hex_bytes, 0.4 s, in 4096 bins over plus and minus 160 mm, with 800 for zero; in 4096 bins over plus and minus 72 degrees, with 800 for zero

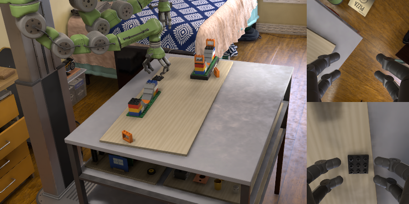R -43 872 1912, -1 100 -1, -88 -1 48, 55, tips 18 -36 135, 18 36 135, -18 36 135, -18 -35 135. L 18 744 2314, 0 100 0, -19 0 98, 65, tips 18 41 147, 18 -41 147, -18 -41 147, -18 41 147. Base. Camera 923, -3 48 88, 100 7 0

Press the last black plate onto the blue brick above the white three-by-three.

7A281487980780B80E8FF8008008008008008008008008008008008008008008008008008007A9800800800800800800800800800800800800800800800
